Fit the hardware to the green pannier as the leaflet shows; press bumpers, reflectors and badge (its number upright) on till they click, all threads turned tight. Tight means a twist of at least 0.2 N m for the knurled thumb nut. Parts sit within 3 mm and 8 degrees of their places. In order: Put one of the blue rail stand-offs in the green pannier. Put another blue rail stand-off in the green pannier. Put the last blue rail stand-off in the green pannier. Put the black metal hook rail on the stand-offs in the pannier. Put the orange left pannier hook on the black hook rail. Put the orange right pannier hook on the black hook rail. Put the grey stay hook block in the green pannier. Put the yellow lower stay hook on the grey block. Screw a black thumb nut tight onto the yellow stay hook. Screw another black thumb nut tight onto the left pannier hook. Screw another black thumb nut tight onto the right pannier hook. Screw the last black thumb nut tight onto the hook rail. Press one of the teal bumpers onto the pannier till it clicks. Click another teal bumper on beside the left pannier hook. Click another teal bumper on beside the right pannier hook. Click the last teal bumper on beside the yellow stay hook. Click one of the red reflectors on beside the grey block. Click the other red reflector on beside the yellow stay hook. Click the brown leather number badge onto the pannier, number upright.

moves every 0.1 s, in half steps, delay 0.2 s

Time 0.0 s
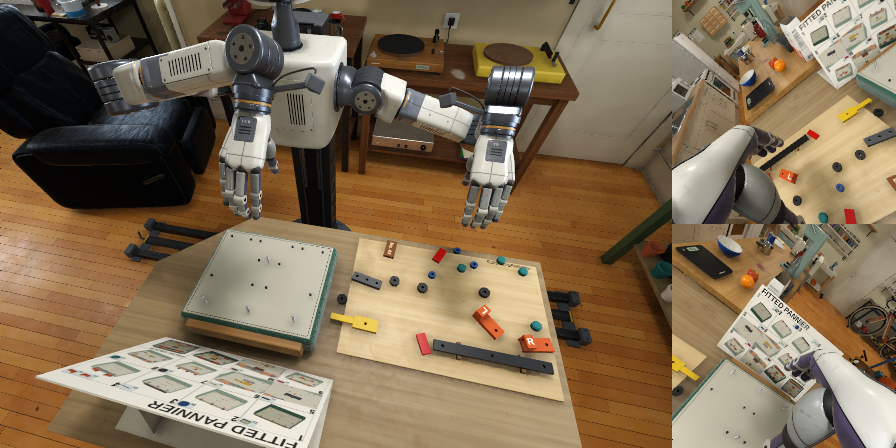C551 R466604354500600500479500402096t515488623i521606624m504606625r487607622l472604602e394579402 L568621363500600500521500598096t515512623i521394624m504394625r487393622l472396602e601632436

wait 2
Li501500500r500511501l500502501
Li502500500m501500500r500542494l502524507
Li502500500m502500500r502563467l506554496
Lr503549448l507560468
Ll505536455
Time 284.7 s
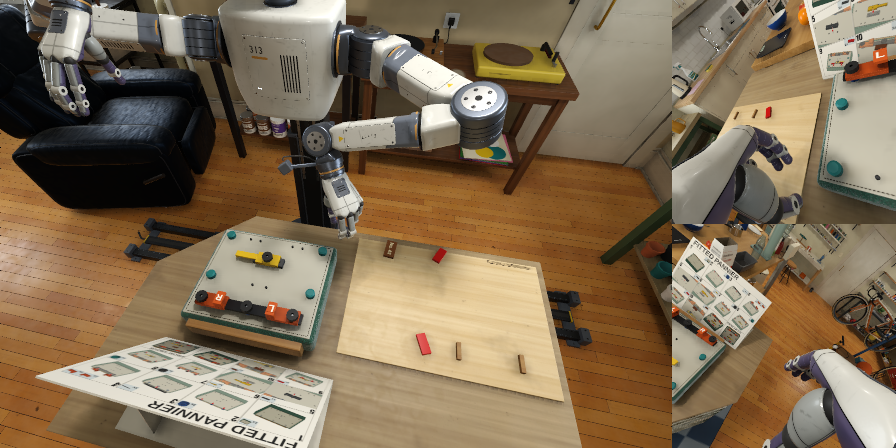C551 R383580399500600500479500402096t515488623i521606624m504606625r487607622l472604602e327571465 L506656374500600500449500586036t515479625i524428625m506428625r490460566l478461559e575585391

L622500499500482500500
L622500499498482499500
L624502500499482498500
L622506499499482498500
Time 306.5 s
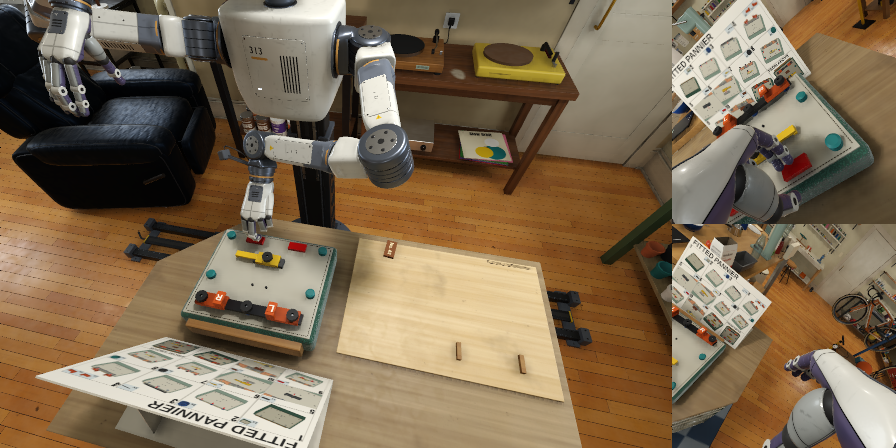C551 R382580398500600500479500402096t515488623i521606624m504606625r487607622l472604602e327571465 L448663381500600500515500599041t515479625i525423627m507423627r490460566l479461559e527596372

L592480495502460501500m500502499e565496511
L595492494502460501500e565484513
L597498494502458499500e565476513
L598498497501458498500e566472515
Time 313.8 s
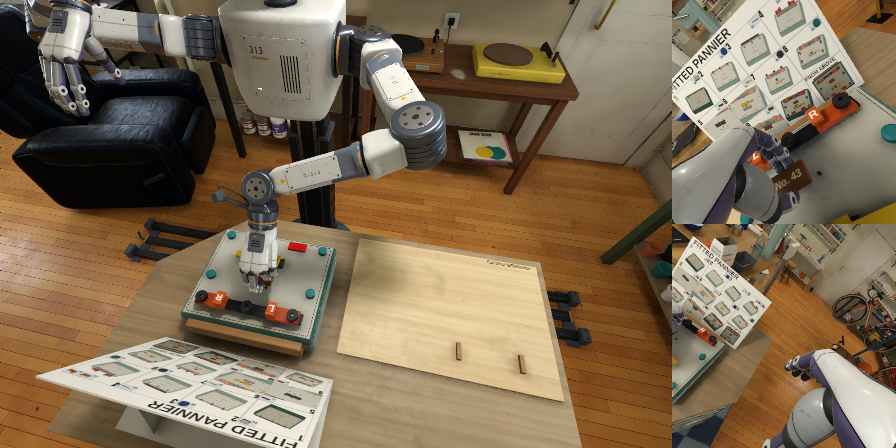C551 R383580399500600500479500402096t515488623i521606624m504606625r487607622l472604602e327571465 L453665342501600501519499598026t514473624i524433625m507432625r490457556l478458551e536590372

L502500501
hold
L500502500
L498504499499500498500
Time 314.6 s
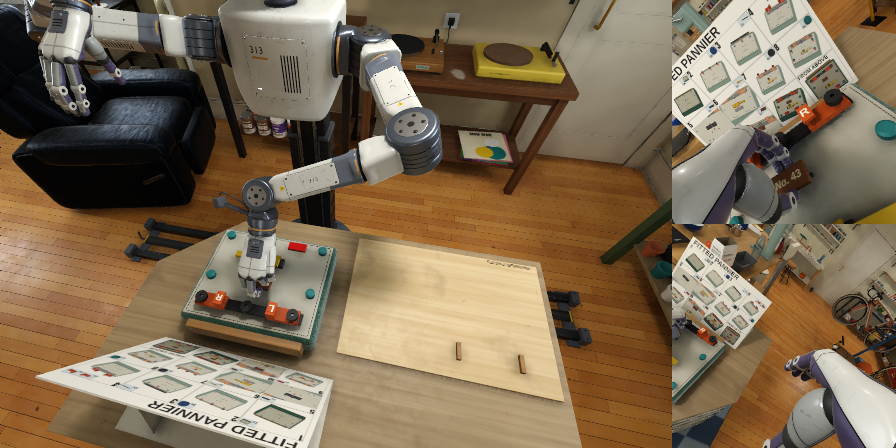C551 R383580399500600500479500402096t515488623i521606624m504606625r487607622l472604602e327571465 L452667341501600500519500598026t514473624i524433625m507432625r490457556l478458551e535591372

L493510502
L498510499
L500510500
L500510500
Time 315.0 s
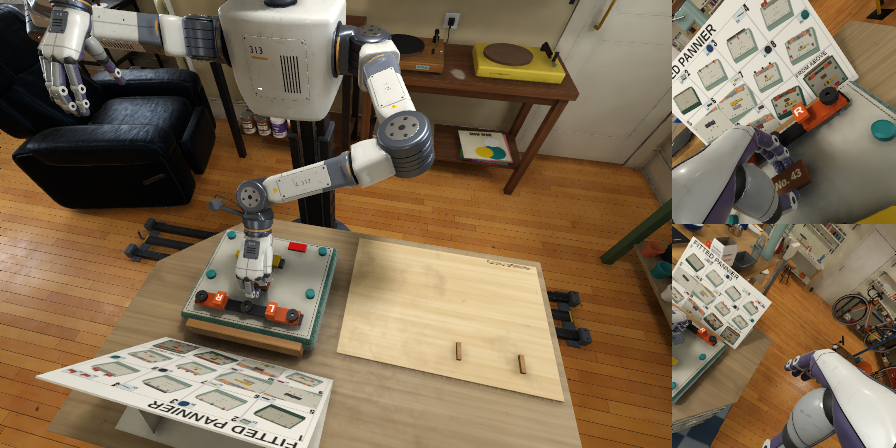C551 R383580399500600500479500402096t515488623i521606624m504606625r487607622l472604602e327571465 L451669342504600499517500599026t514473624i524433625m507432625r490457556l478458551e532593372

L500508500
L500508500
L500508500t502489498m499506498
hold
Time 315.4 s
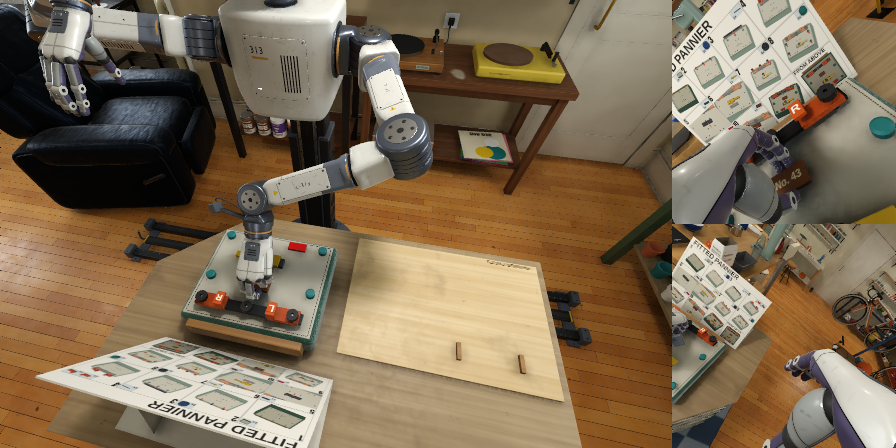C551 R383580399500600500479500402096t515488623i521606624m504606625r487607622l472604602e327571465 L451671342504600499517500599026t514473624i524433625m507432625r490457556l478458551e532594372

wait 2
Lt502491498i499504499m500504498
Lt501496499i500502499m500502499
Lt500501500i500499500m500499500
L500502500t500503500i500497500m500497500
L502496501501500502500t500504500i500496500m500496500
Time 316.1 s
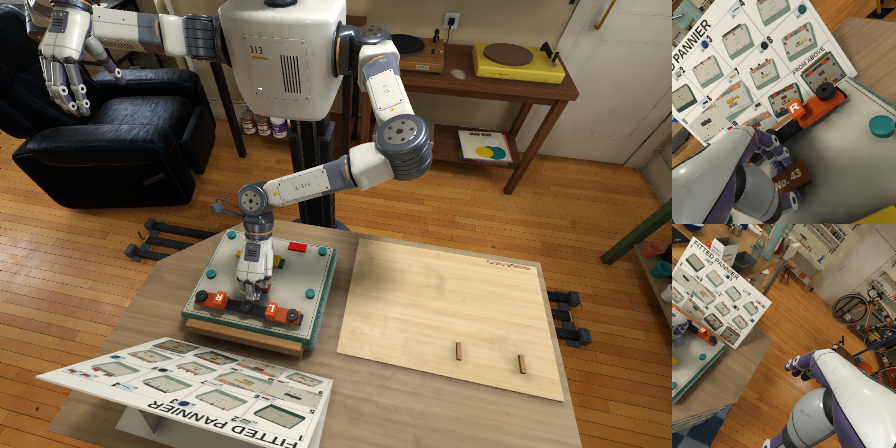C551 R383580399500600500479500402096t515488623i521606624m504606625r487607622l472604602e327571465 L451672342503600499517500598027t514474624i524433625m507432625r490457556l478458551e532594372

L502490501501500504500e510490501
L502484499501500504500t500503500i500499500r500501502l500501501
L500484500r500503503l500502504
Lt501501500i500499501r500503504l501503504
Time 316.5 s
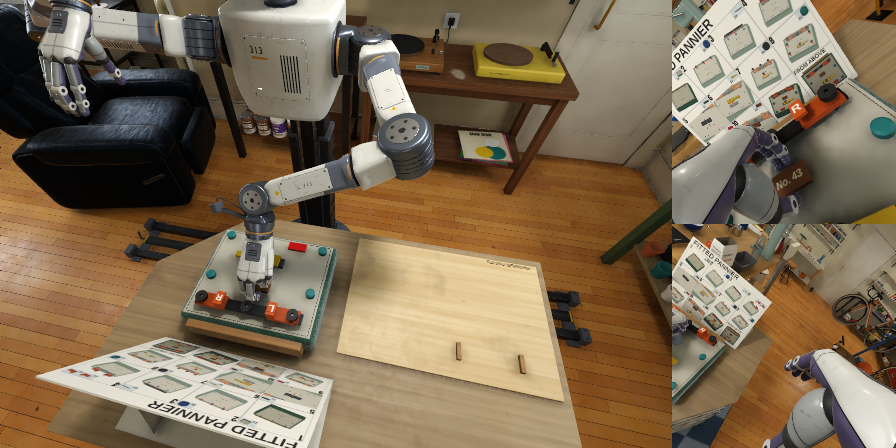C551 R383580399500600500479500402096t515488623i521606624m504606625r487607622l472604602e327571465 L451671342502600500517500599034t514478624i524429625m507428625r490457556l478458551e533593372

L498496499r500501506l501501505
hold
Lt500488500i500511500m500511501r500500505l500500504
Li500513500
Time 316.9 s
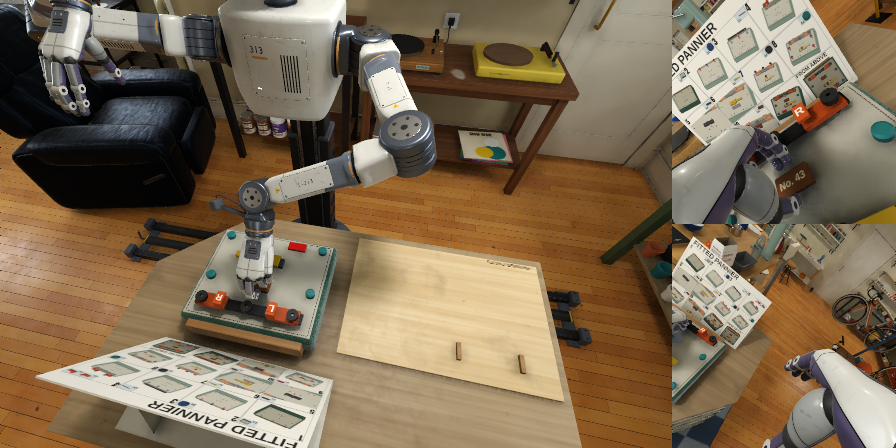C551 R383580399500600500479500402096t515488623i521606624m504606625r487607622l472604602e327571465 L451669342501600500517500598036t515479624i524428626m507428625r490460563l479461557e533592372

Lt500489500i500509500m500511500
Lt500496500i500505500
Lt500500499i500502499m500502499
Lt500496499i499505499m499503499r500500499
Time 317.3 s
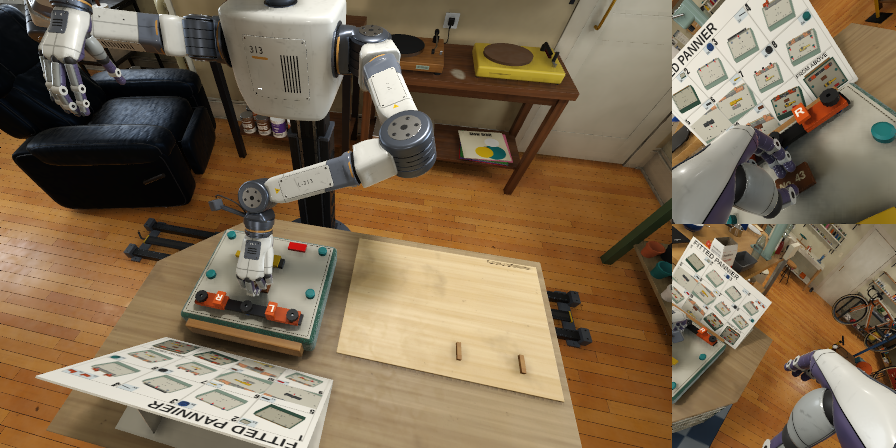C551 R383580399500600500479500402096t515488623i521606624m504606625r487607622l472604602e327571465 L451669342501600500517500598011t515466624i524440626m507441625r490460566l478461559e533592372

L502500501t500501500i500501500m499500500r500500501
Lt500497500i500502500m500502500r500499500
Lt501493498i499503499m500504499r500499498l501499498
Lt501490497i499504498m500505498r500500497
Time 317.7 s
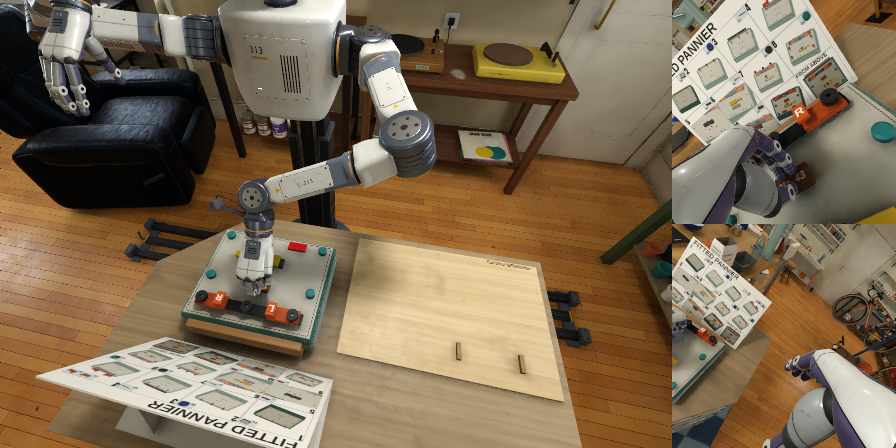C551 R383580399500600500479500402096t515488623i521606624m504606625r487607622l472604602e327571465 L451669342501600500517500598008t515465624i524443625m506442625r490460566l478461559e533592372

L500498500t500502501i500498501m500498501r500501501l500500501
Lt499506502i501496501r500500502
L500500500r500500502
L500504500
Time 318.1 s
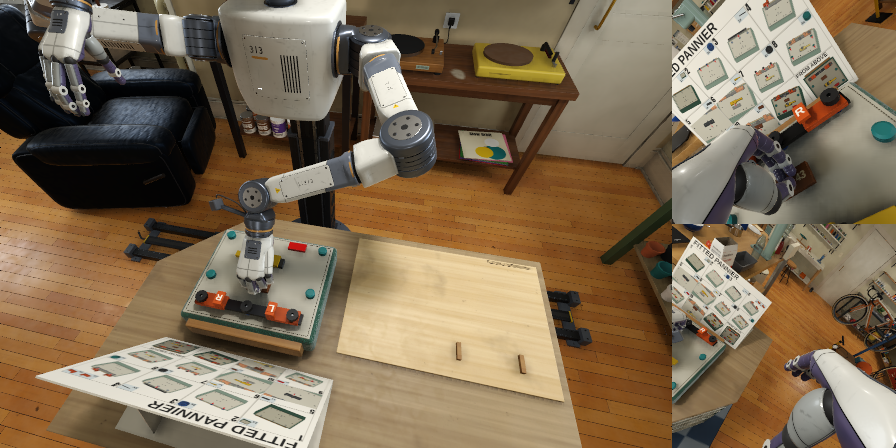C551 R383580399500600500479500402096t515488623i521606624m504606625r487607622l472604602e327571465 L451669342501600500517500598005t515463624i523443625m506443625r490460566l478461559e533592372

L500506500
L500510500
L500514500
L502520501
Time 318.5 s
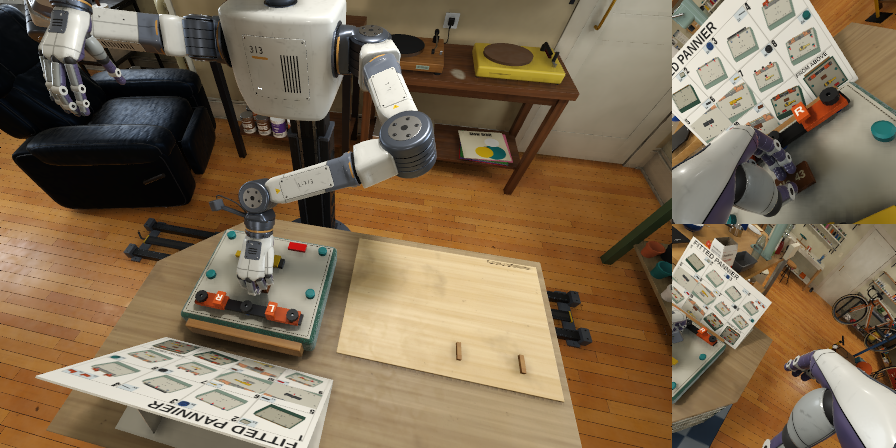C551 R383580399500600500479500402096t515488623i521606624m504606625r487607622l472604602e327571465 L451669342501600500517500598008t515465624i524442625m506442625r490460566l478461560e533592372

L501526502
L502528501i500499501
L502530501t501498500m501498500
Lt501498500
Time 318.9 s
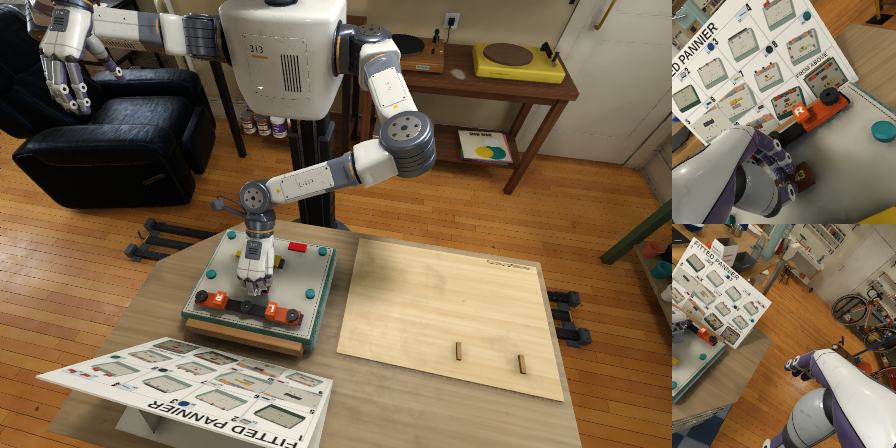C551 R383580399500600500479500402096t515488623i521606624m504606625r487607622l472604602e327571465 L451670342501600499517501599009t514466624i523443625m506443625r490460566l478461560e533593372

L501528502t501497500
Li501497501
Lt502496499m499500500
L504522501m499501500
L515494504502498499500i501497501e512488501
L530458506502494499500e528468503
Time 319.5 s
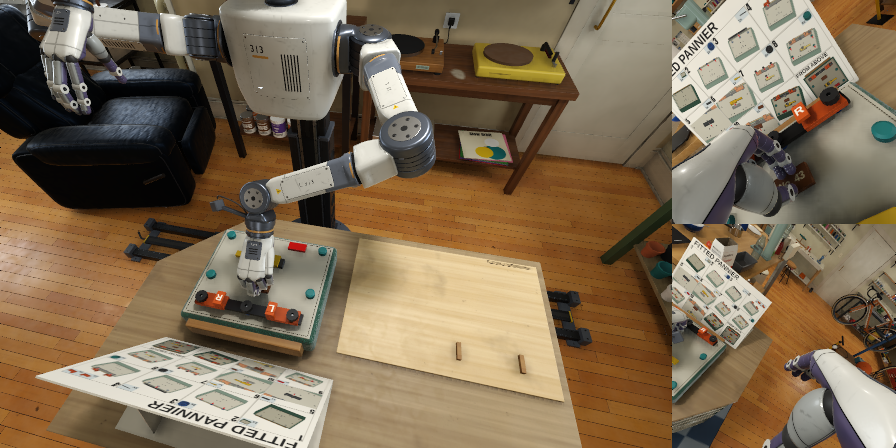C551 R383580399500600500479500402096t515488623i521606624m504606625r487607622l472604602e327571465 L451670342500600499517501599009t514466625i523443625m506441625r490460566l478461560e533593372

L547424508502486501500t500499500e548450506
L560408514499480502500t499508501i500495500m500494501e553446512
L574412519500476500500t499520500i500483499m500482500
L582420519500474500500t500530500i499477500m500476500
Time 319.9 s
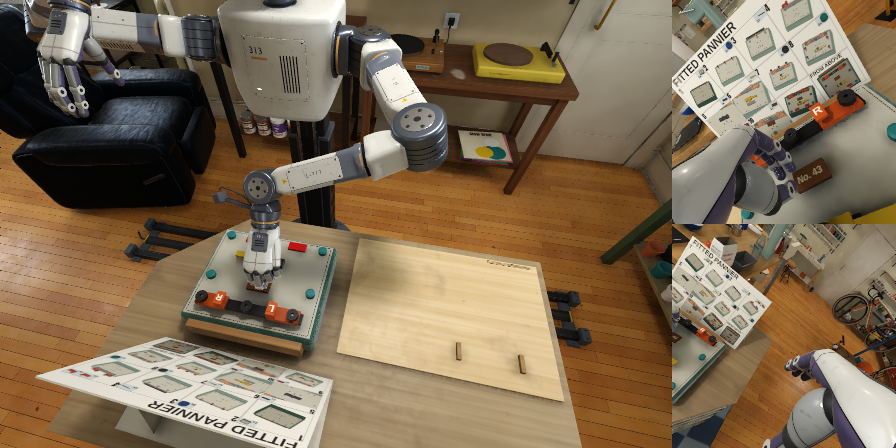C551 R383580398500600500479500402096t515488623i521606624m504606625r487607622l472604602e327571465 L459658343500600500509500600010t515465624i524439626m506440625r490460566l478461560e541586373

L590436520502474499500t500535500i500466500m500466500
L598448522502474499500t500530499i500470499m500469500e580470535
L604462523502474501500t500519498e582476542
L609470527500474500500
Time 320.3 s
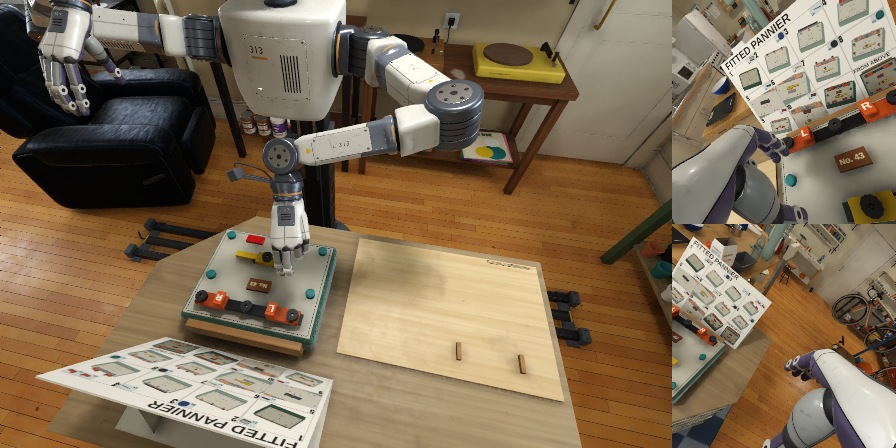C551 R383580398500600500479500402096t515488623i521606624m504606625r487607622l472604602e327571465 L476645347500600500492500600088t515505625i524401626m506402626r490460566l478461560e556579379

L611478527501474498500
L609480527502476499500
L609482525502474501500
L609482525502474501500e580500575
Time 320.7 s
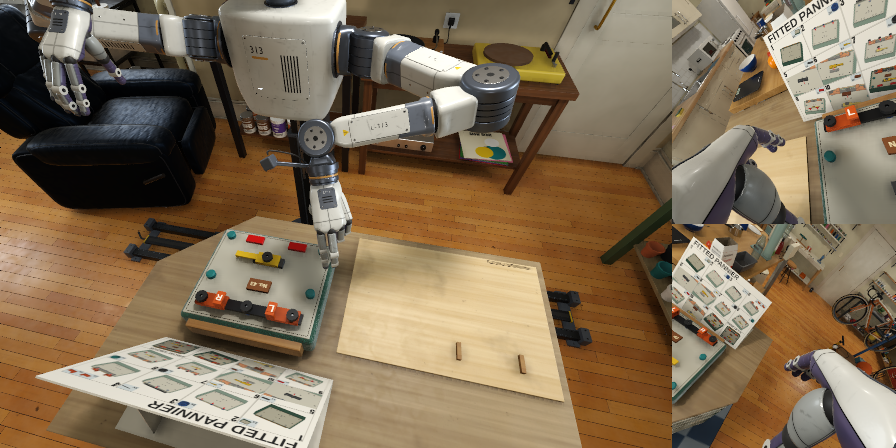C551 R383580399500600500479500402096t515488623i521606624m504606625r487607622l472604602e327571465 L498640353500600500474500597096t515512623i524395624m506394625r490460566l478461560e573577390

L611482525501474498500e576502580
L609482527501476498500e571508585
L609482527500474500500e567516592
L605482524500476500500
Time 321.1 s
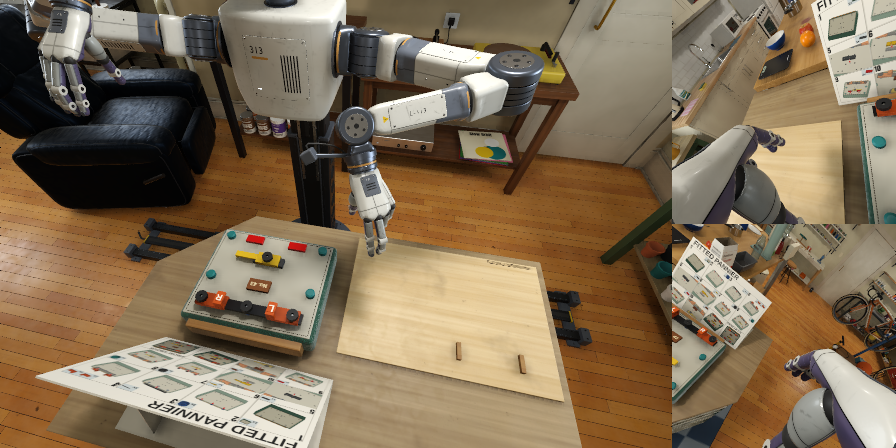C551 R383580399500600500479500402096t515488623i521606624m504606625r487607622l472604602e327571465 L517637357499600501460499592096t515512623i524395624m506394625r490460566l478461560e585578401

L590486520502480499500
L568488516502488499500
L537494510
L514498504
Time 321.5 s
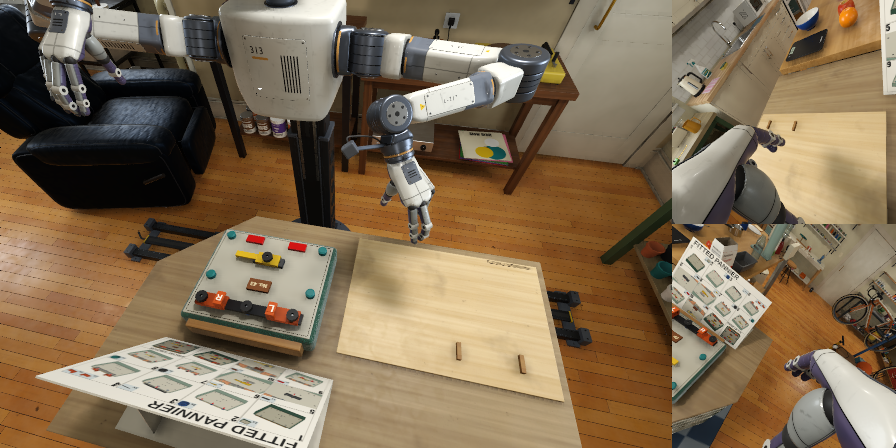C551 R383580399500600500479500402096t515488623i521606624m504606625r487607622l472604602e327571465 L537633362499600501446498584096t515512623i524395624m506394625r490460566l478461560e598582422

hold
hold
hold
hold
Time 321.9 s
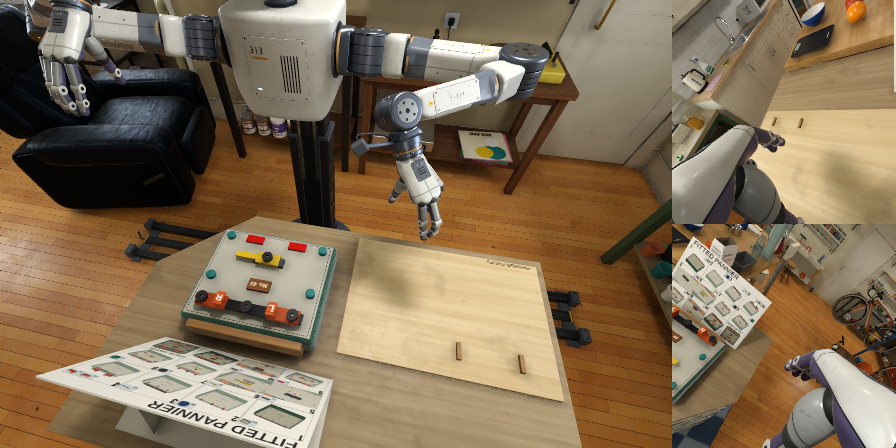C551 R383580399500600500479500402096t515488623i521606624m504606625r487607622l472604602e327571465 L539633362499600501446498584096t515512623i524395624m506394625r490460566l478461560e599583424

hold
hold
hold
hold
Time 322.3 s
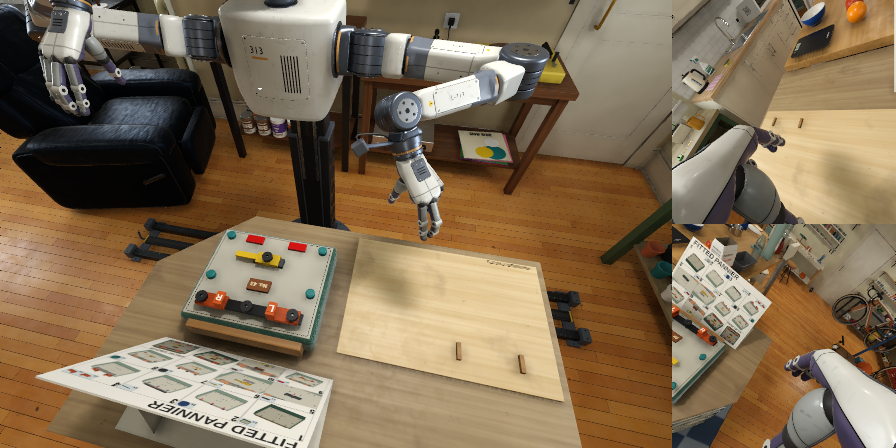C551 R383580399500600500479500402096t515488623i521606624m504606625r487607622l472604602e327571465 L539633362499600501446499584096t515512623i524395624m506394625r490460566l478461560e599583424

hold
hold
hold
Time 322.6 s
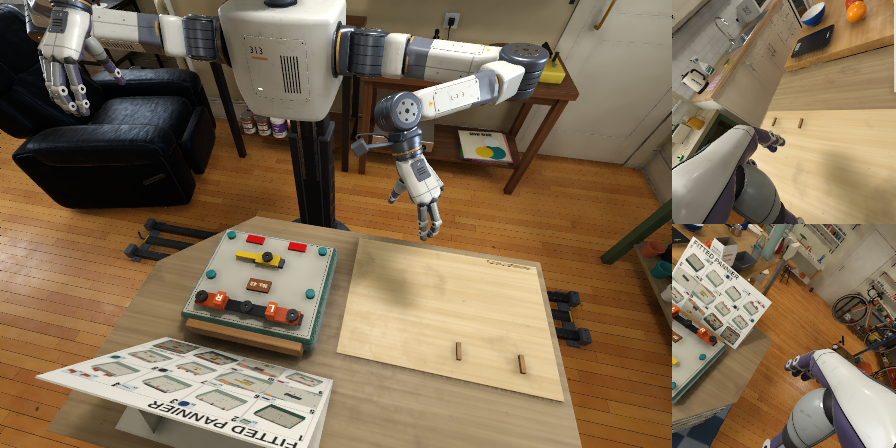C551 R383580399500600500479500402096t515488623i521606624m504606625r487607622l472604602e327571465 L539633362499600501446499584096t515512623i524395624m506394625r490460566l478461560e599583424

hold
hold
hold
hold
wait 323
done
